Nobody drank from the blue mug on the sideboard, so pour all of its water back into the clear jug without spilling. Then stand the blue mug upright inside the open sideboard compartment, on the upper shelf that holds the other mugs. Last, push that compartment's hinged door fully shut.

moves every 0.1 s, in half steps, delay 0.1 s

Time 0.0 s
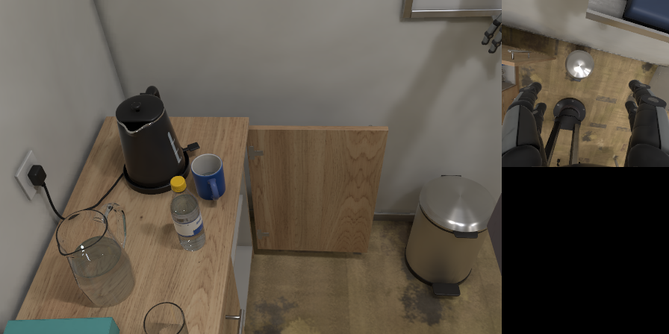C546 R659676522504600506599495516126t518426647i518574647m482574647r482426647e654615493

hold
R489500493502500499500t500506500i500494500m500494500r500506500
R474500483504498499500t500512500i500489500m500489500r500511500
R447498473505498496500t500511500i500489500m500489500r500511500
R419498469508496493500t500507500r500506500
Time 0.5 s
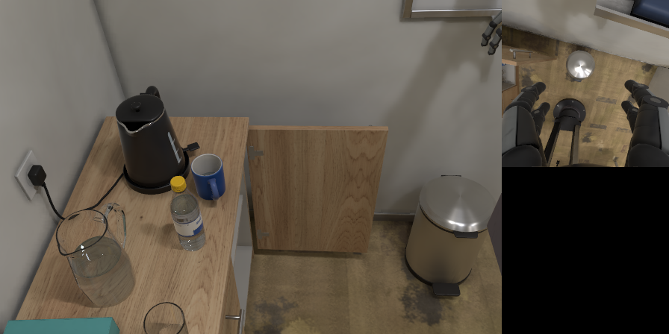C546 R655676519505600507598494517114t518435647i518565647m482565647r482435647e652615491

R397496472513494494500t500507502i500486502m500486502r500514502
R386494477517494493500t500496500i500499500m500499500r500501500
R381492483517494495500t500499499i500500499m500500499r500501499
R378492484517494495500t500500498
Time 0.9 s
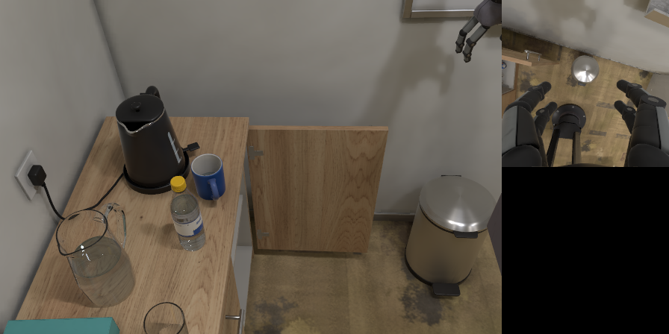C546 R633675514509598518597487520102t518439648i518557648m482557648r482443648e632615479

R379492483518494497500t500511501i500484501m500484501r500516501
R379490483520492498500t500526500i500462498m500462498r500537498
R379488481520492498500t500499500i500503500m500503500r500496500
R379486481518492498500r500484499
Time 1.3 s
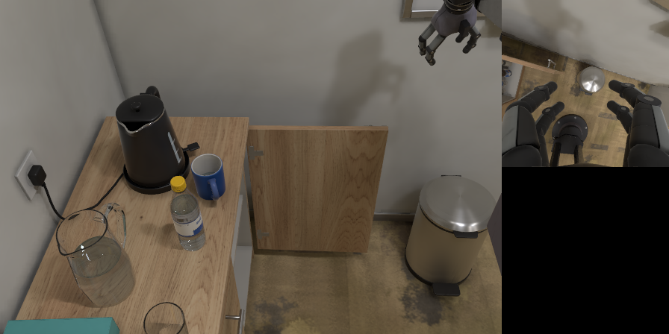C546 R607673510511594531596481522065t518455648i518536648m482536648r482464648e610615468

R382486478519492500500i500523499m500523499r500477499
R383484476520492502500
R382484472518492505500
R382484470518492505500
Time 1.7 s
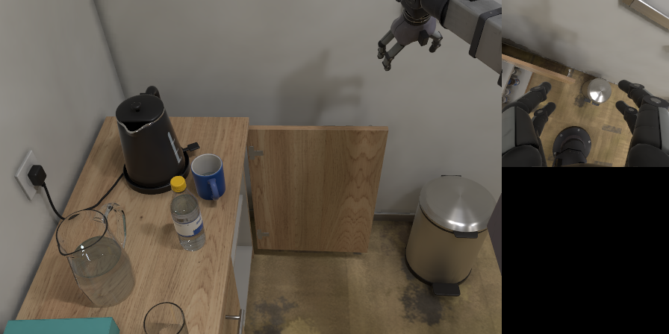C546 R582669505509589545594478525101t518441647i518558647m482558647r482442647e589615456

R385482469518492505500
R384480463519492507500
R389480461517492507500
R390480457517492507500
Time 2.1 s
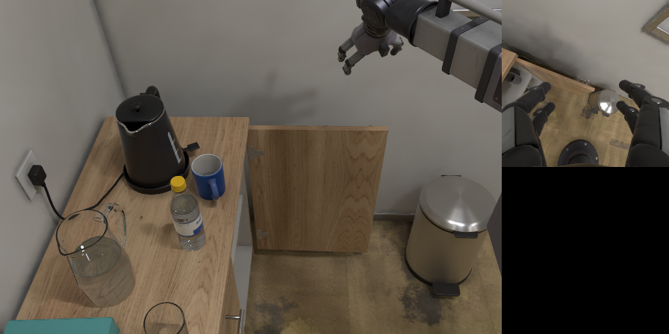C546 R557665498503582557594478527102t518441647i518559647m482559647r482441647e571615444

R391478454517490507500
R392478450518490509500
R395478445516490510500
R398476442516490512500
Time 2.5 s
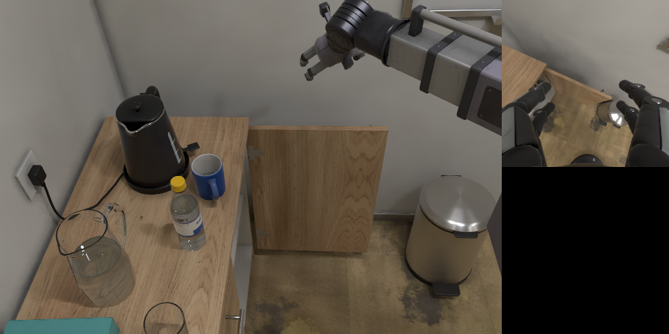C546 R534661487494574567593480530102t518441647i518559647m482559647r482441647e556615430

R399476438516490512500
R399476433514490512500
R405476431514490512500
R408474428513490515500
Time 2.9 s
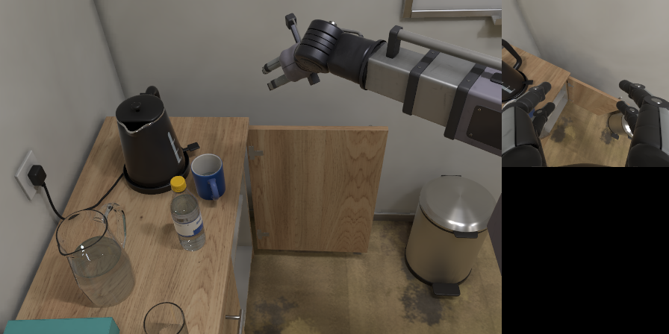C546 R512655474484566574592484535102t518441647i518559647m482559647r482441647e544615415

R409474424513490515500
R410472421513488515500
R413472416513488515500
R418472413511488515500
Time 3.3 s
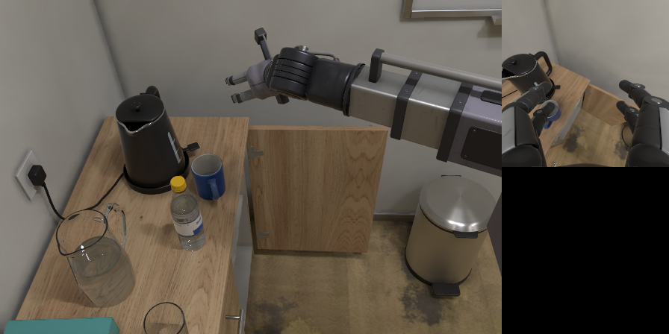C546 R493649457472556578591490540102t518441647i518559647m482559647r482441647e534615399

R427474414511488515500
R434474416509488514500
R445478425508490512500
R457482438506492511500
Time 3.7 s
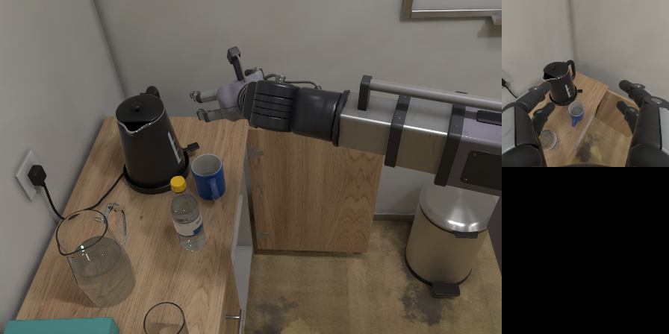C546 R478644439460547579588496547102t518441647i518559647m482559647r482441647e527615383

R470486453505494509500
R482490470502496506500
R491494484
R496498495
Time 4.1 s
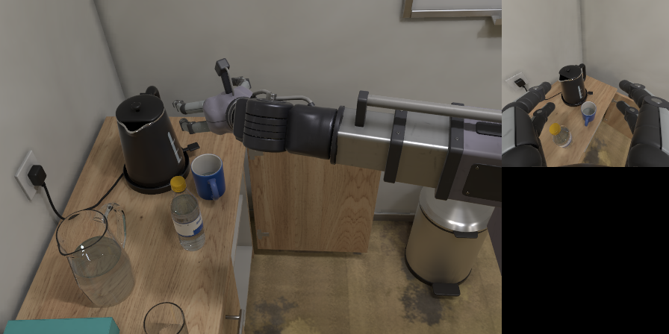C546 R472641430455542578587500550102t518441647i518559647m482559647r482441647e524615374

hold
hold
R507502510500494500500
R515500521500488500500
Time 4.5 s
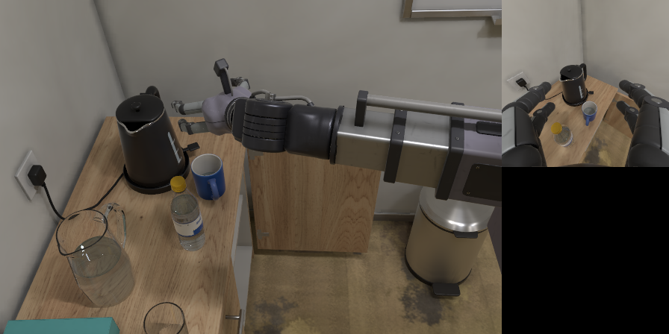C546 R472641429454543578586500550102t518441647i518559647m482559647r482441647e524614374

R524500530503484501500
R524500530501482502500
R521500527500484500500
R514498519500490500500
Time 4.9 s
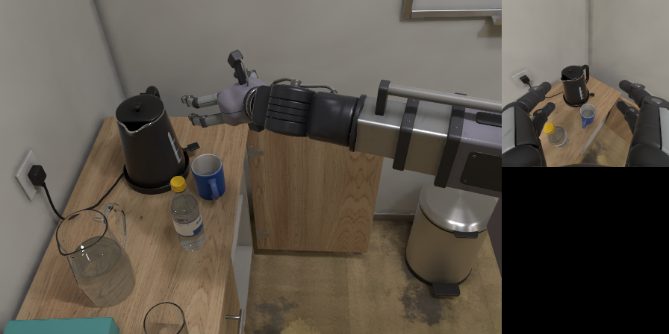C546 R476641435445542572580500560102t518441647i518559647m482559647r482441647e532615380

R507498508
hold
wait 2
R500504500
R500512500e500512500
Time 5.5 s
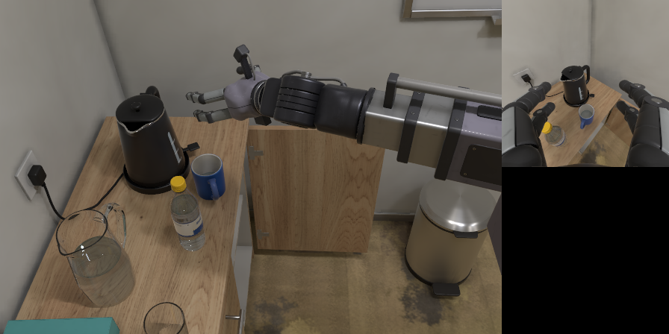C546 R477641437443542571578500563102t518441647i518559647m482559647r482441647e535615384

R500520500e500520500
R500526500e500526500
R500534500e500534500
R500542500e501540502
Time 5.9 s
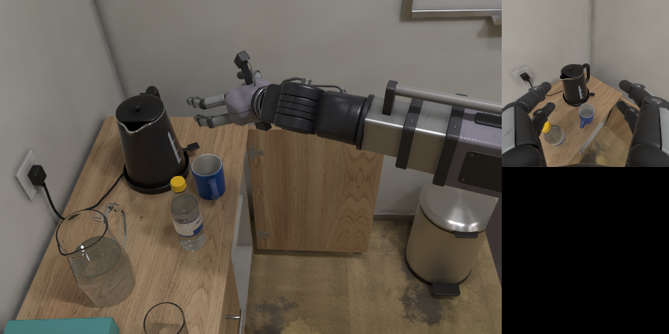C546 R477644437443542571578500563102t518441647i518559647m482559647r482441647e535618384

R500550500e501544502
R500554500e499544503
R500558500e499546503
R500554500e499544503
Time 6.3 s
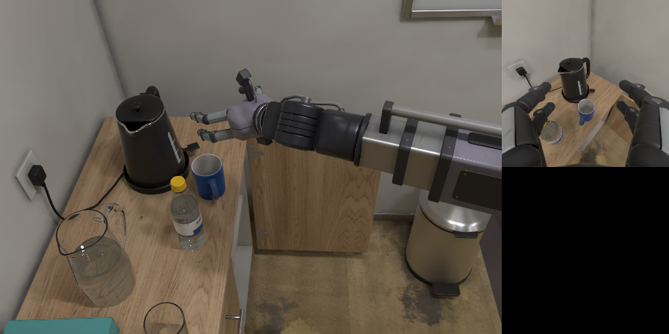C546 R477654437443543570578500563102t518441647i518559647m482559647r482441647e535628384

R500552500e501544502
R500550500e501546502
R500552500e501546502
R500552500e501544502
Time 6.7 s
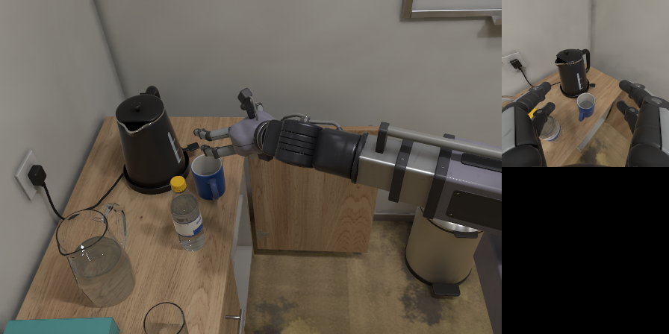C546 R477665437444543570578500563102t518441647i518559647m482559647r482441647e535638384

R500552500e501546502
R500552500e500546500
R500552500e500544500
R500552500e500546500
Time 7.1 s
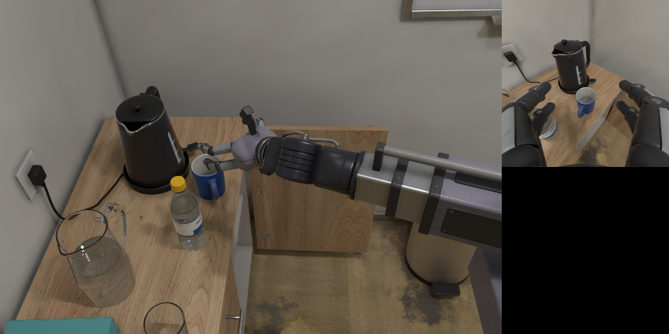C546 R477675437444544570578500563102t518441647i518559647m482559647r482441647e535648384

R500552500e500544500
R500552500e500544500
R500552500e500546500
R500552500e500546500
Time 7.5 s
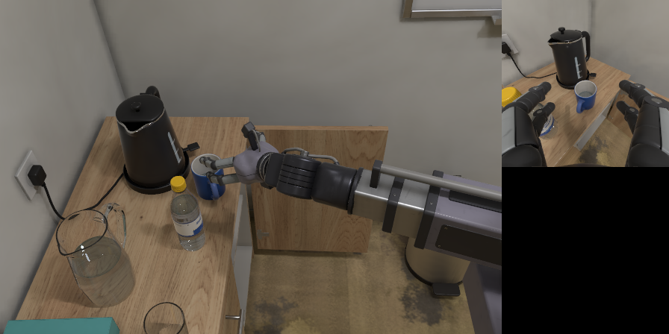C546 R478685437444544570578500563102t518441647i518559647m482559647r482441647e535658384

R500550500e500544500
R500552500e500544500
R500550500e500544500
R500548500e500544500
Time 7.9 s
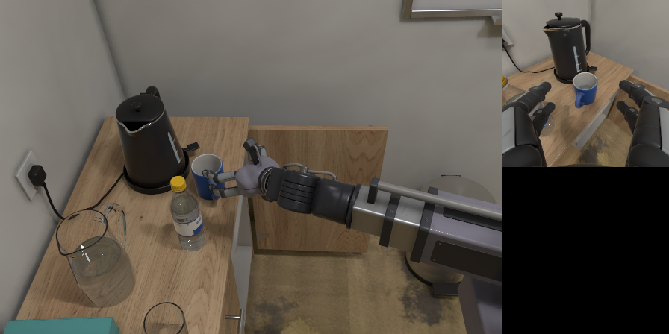C546 R477695437444544570578500563102t518441647i518559647m482559647r482441647e535668384

R500550500e500546500
R500552500e500544500
R500552500e500546500
R500552500e500546500
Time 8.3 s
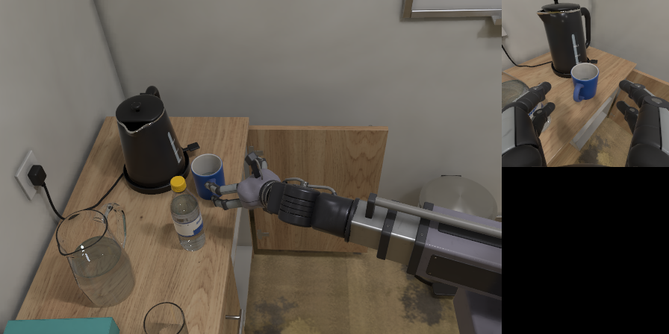C546 R478705437444544570578500563102t518441647i518559647m482559647r482441647e535678384

R500552500e500546500
R500552500e500544500
R500550500e500546500
R500544500e502544499
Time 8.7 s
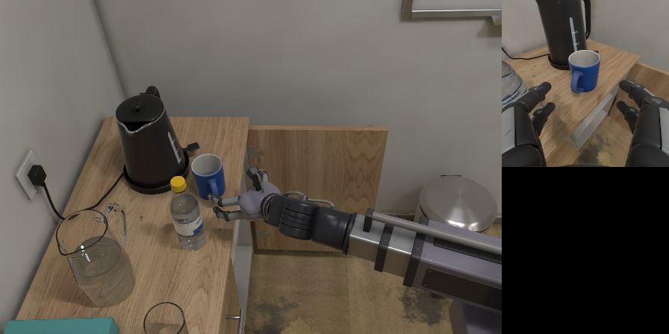C546 R478715437444544570578500563102t518441647i518559647m482559647r482441647e535688384

R500538500e503544497
R499530498e502534499
R499520498e502522499
R500510500e500510500
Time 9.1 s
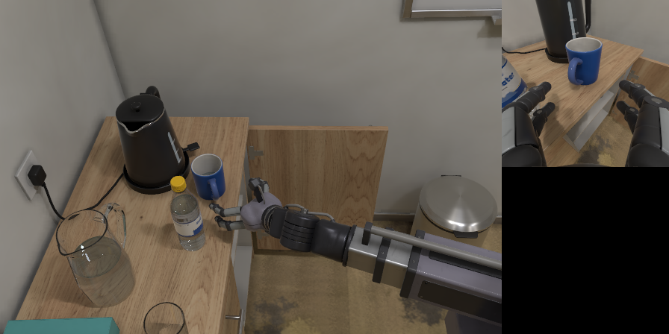C546 R477723437443542571578500563102t518441647i518559647m482559647r482441647e535697384

hold
hold
R491500511
R479500526500502500500
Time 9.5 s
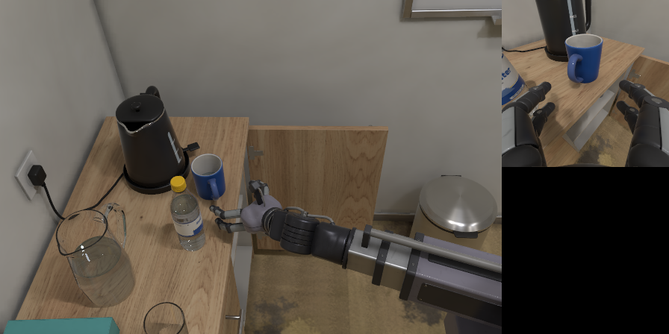C546 R477724437443542571578500563102t518441647i518559647m482559647r482441647e535698384

R465500542500504500500
R458500553500504500500
R454500561500504500500
R455500558
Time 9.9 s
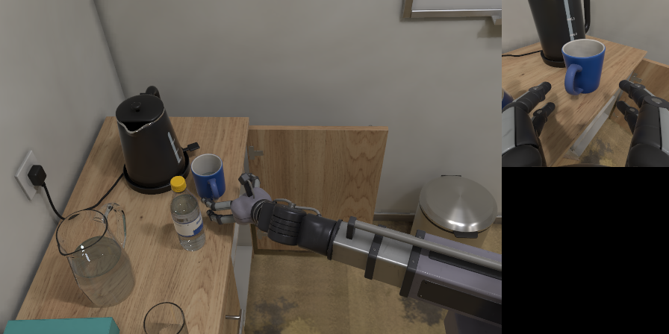C546 R471724445445542572579500561102t518441647i518559647m482559647r482441647e528698390

R463500549
R471500541
R480498529
R487500519
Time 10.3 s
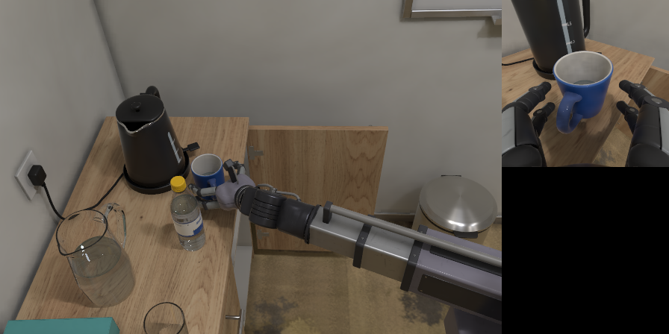C546 R463724455445542572580500560102t518441647i518559647m482559647r482441647e519698400

R494500508
hold
hold
Rt500505500i500498500m500498500r500502500
Rt500507500i500496500m500496500r500504500
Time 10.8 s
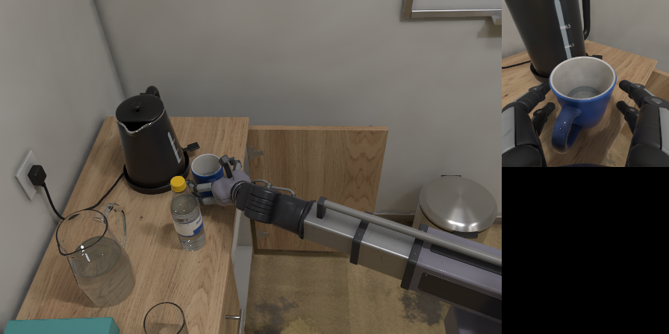C546 R461724458445542572580500560102t518441647i518559647m482559647r482441647e517698402

Ri500495500m500495500r500504500
Rt500502500i500495500m500495500r500504500
Ri500495500m500495500r500504500
Ri500495500m500495500r500505500
Rt500502500i500495500m500495500r500505500
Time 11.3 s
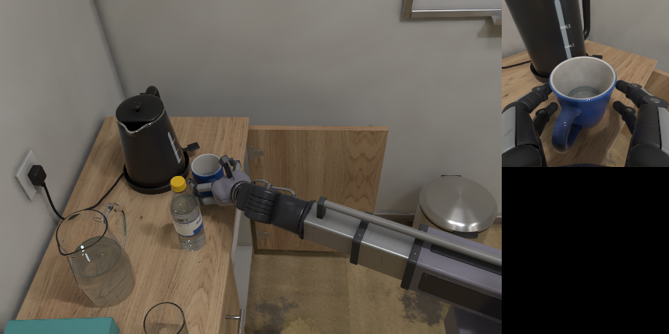C546 R461724458445542572580500560089t518447647i518552647m482552647r482447647e517698402

Rt500503500i500495500m500495500r500505500
Rt500503500i500495500m500495500r500505500
Rt500503500i500495500m500495500r500505500
Rt500503500i500495500m500495500r500505500
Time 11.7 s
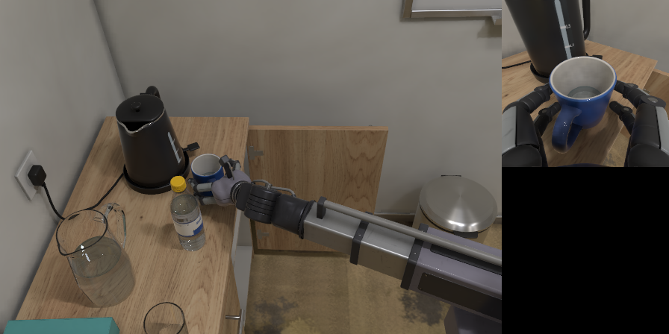C546 R461724458445542572580500560080t518450647i518546647m482546647r482453647e517698402

Rt500504500i500495500m500495500r500505500
Rt500504500i500495500m500495500r500500499
Rt500499500i500500499m500495500r500499500
Rt500504500i500493500m500493500r500507500
Rt500516498i500477496m500478496r500525497
Rt500528495i500463491m500464490r500539491
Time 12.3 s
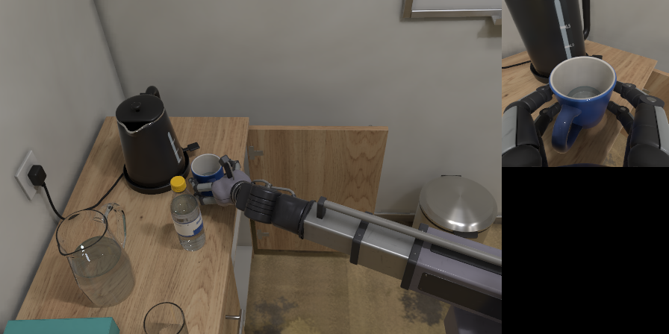C546 R461724458445542572580500560074t518452647i518542646m482541647r482455647e517698402

Rt500531494i500458488m500459487r500543488
hold
Rr500541489
hold
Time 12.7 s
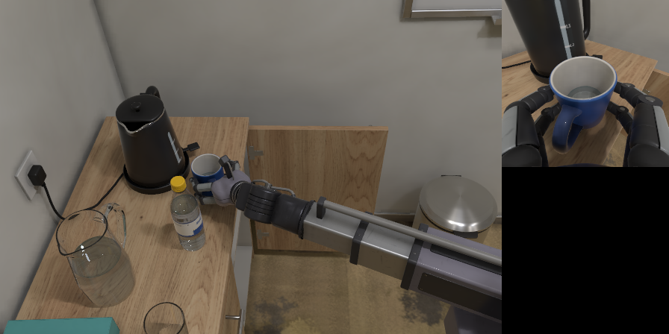C546 R461724458445542572580500560071t518455646i518541646m482539646r482457646e517698402

hold
R500496500
R500490500e500490500
R500480500e500480500
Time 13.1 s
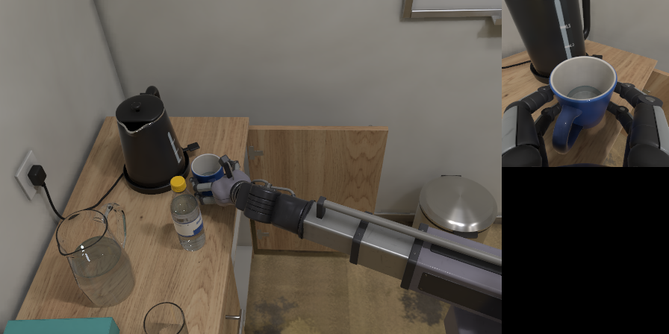C546 R461724458446542572580500560071t518455646i518541646m482539646r482457646e517698402

R500468500e500470500
R500458500e500460500
R502448499e501456497
R501440497e503454497
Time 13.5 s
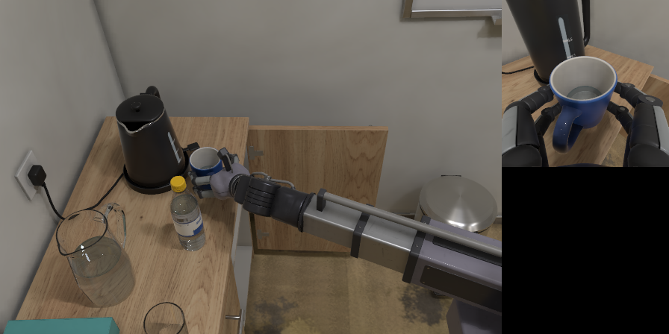C546 R461717458445542573580500560071t518455646i518541646m482539646r482457646e517692402

R499440498e503454495
R500444500e501456497
R500448500e500456500
R500450500e500456500
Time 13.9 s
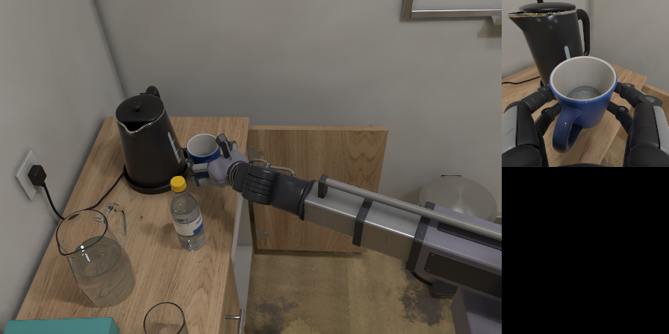C546 R461706458445540573580500560071t518455646i518541646m482540646r482457646e517682402

R500448500e499456498
R502448499e501456497
R502446499e501454497
R500448500e500454500
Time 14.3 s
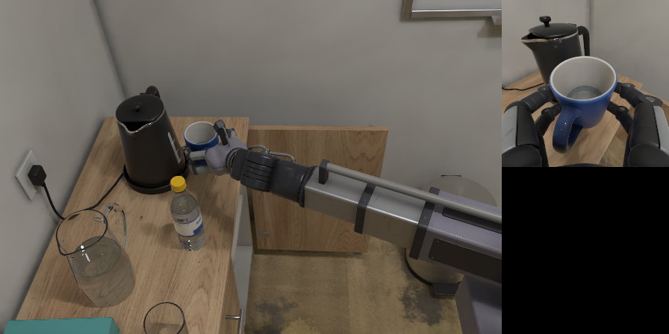C546 R461696458445540573580500560071t518455646i518541646m482540646r482457646e517672402

R500450500e500456500
R499446498e499454498
R501448497e501454497
R502448499e502456499
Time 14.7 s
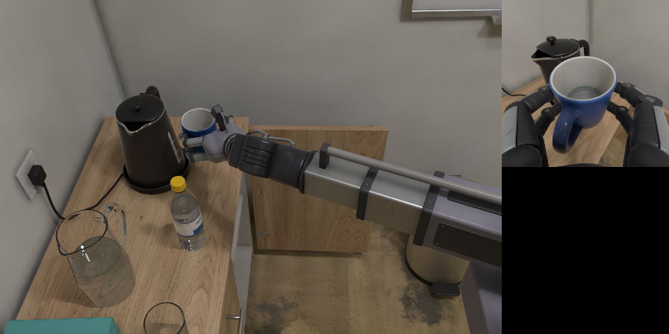C546 R461686458445540573580500560071t518455646i518541646m482539646r482457646e517662402

R500448500e500456500
R500448500e500454500
R500448500e499456498
R502448499e502454499
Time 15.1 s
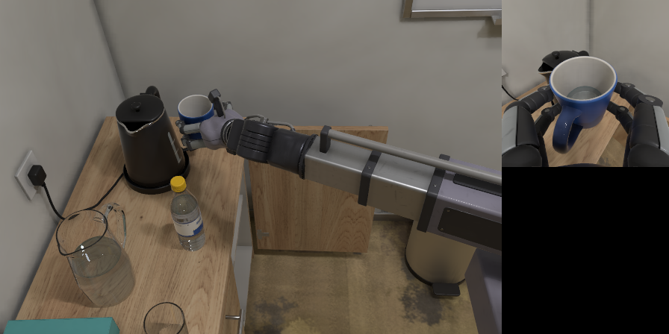C546 R461676458445540573580500560071t518455646i518541646m482540646r482457646e517652402

R502452499e500456500
R500460500e498456501
R500472500e496466501
R500484500e498482501
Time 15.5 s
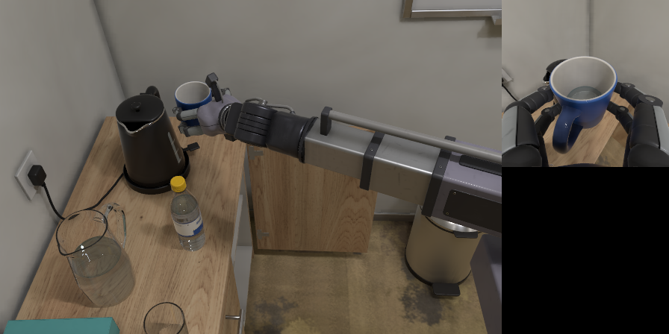C546 R461667458445542573580500560071t518455646i518541646m482539646r482457646e517642402

hold
hold
hold
hold
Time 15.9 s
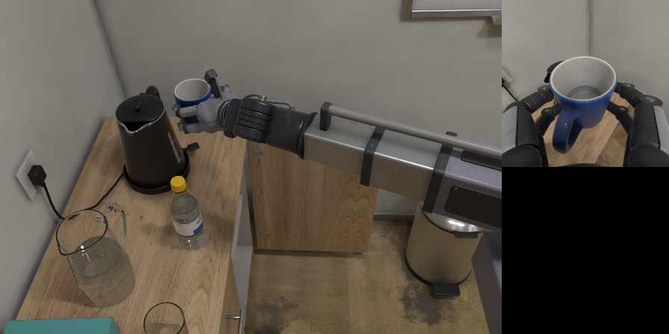C546 R461666458445542572580500560071t518455646i518541646m482540646r482457646e517640402

R496498495500496500500
R493498492500492500500
R486498488500486500500
R480500483500480500500
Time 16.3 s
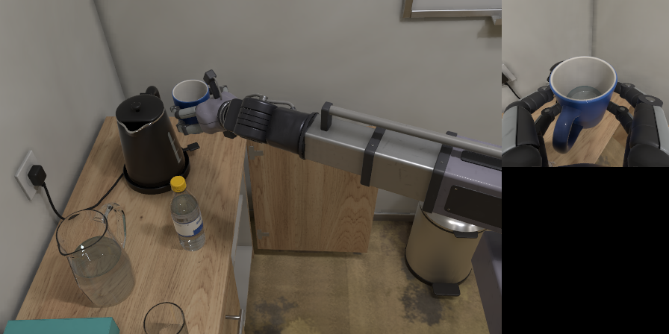C546 R459666457443542570578500563071t518455646i518541646m482540646r482457646e517640402

R474500479500474500500
R471500475500470500500
R469500474500468500500
R469500474500468500500
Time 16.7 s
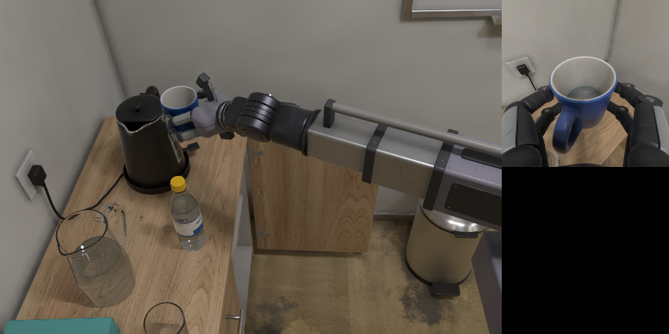C546 R453666452430542558564500577071t518455646i518541646m482540646r482457646e518640404

R469498474500468500500
R469498474500468500500
R467498475500468500500
R467500475500468500500
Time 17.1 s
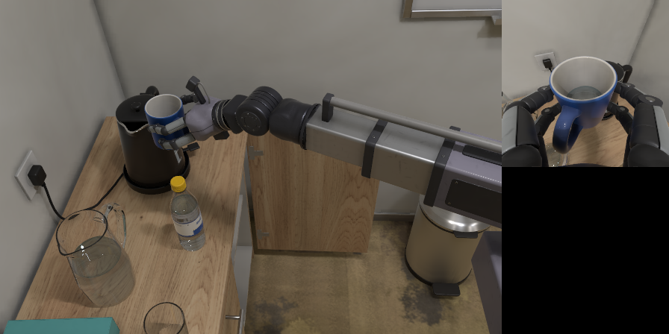C546 R446666446419542540544500590071t518455646i518541646m482540646r482457646e518640408

R469498474500468500500
R469498474500468500500
R467498475500468500500
R467498475500470500500
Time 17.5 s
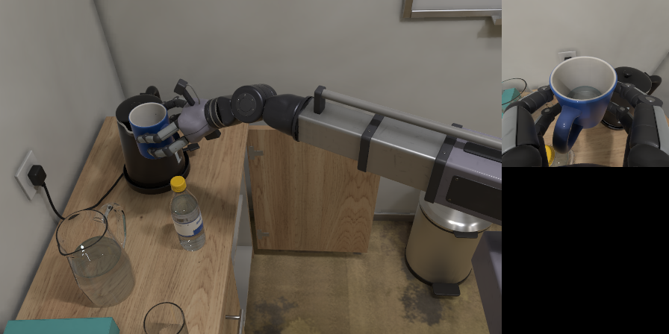C546 R439666440412542521523500597071t518455646i518541646m482540646r482457646e515640413

R470498478500472500500
R478498482500478500500
R486498490500484500500
R491498492498490501500
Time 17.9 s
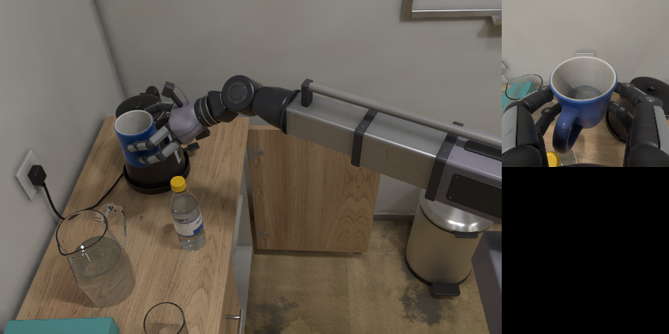C546 R433666435409542504505500600071t518455646i518541646m482540646r482457646e511640419

hold
R499500498500498500500
hold
hold
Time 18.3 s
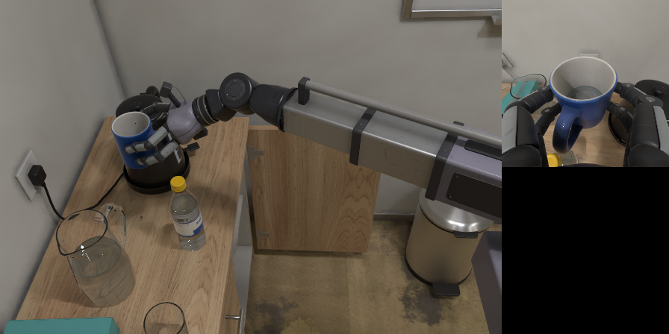C546 R432666434409542501501500600071t518455646i518541646m482540646r482457646e509640420

R491500492
R478500484502500499500
R460500473506498500500
R449500464508496500500
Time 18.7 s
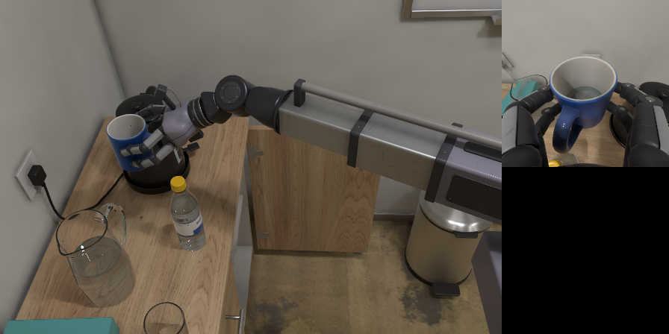C546 R429666432409542501501499600071t518455646i518541646m482540646r482457646e507640419

R440500456510496499500
R438502455514494498500
R445504459520490498500
R454506462526486496500
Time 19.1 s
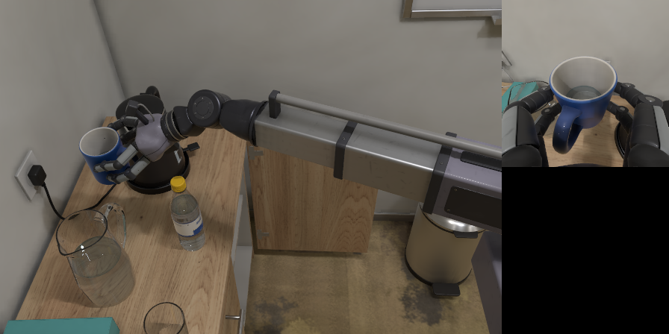C546 R417667423410543501497490599071t518455646i518541646m482539646r482457646e496640412

R470506470528486495500
R478506476528486495500
R482506483528484495500
R485506486528484495500
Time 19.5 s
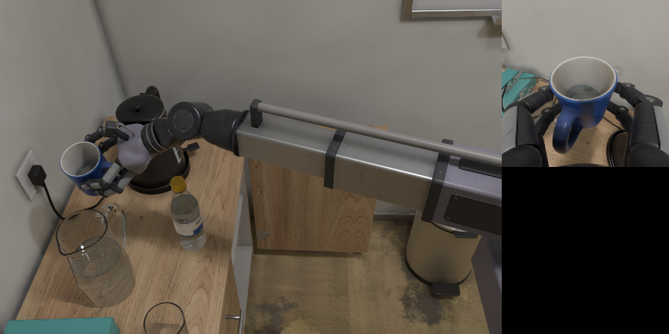C546 R410668416411546501486470594071t518455646i518541646m482539646r482457646e488640406

R488504487528484495500
R492504488529484497500
R493502492529486497500
R494502494529486497500
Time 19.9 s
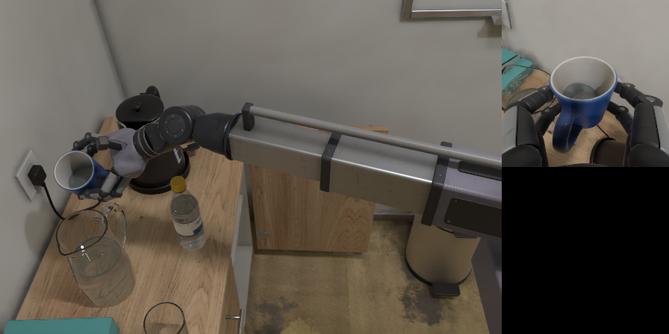C546 R408669414412548501474451584071t518455646i518541646m482539646r482457646e485640404

R492502496529484497500
R492500500529484497500
R492500502529484499500
R492500502529484499500
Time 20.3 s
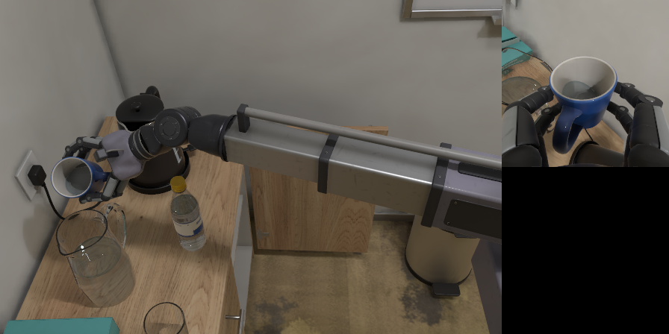C546 R406670413412548501465435568071t518455646i518541646m482539646r482457646e483640403

R492500500529484497500
R491500499527484498500
R493500498529484499500
R493498498529484499500
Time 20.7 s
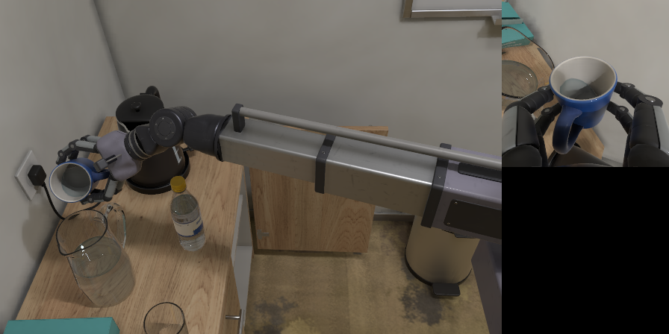C546 R404670413413549501458424549071t518455646i518541646m482539646r482457646e481640403

R492496496530484501500
R492496494528484502500
R491494492528484502500
R491494492528486502500
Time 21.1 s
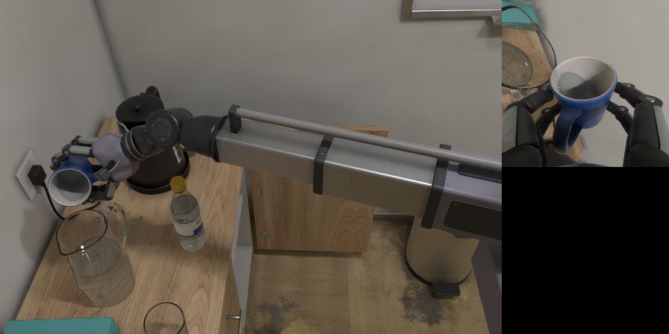C546 R402670412412548501454415526071t518455646i518541646m482539646r482457646e480640403

R493492492530486503500
R495492491530484503500
R495490491528484504500
R494490489528486504500
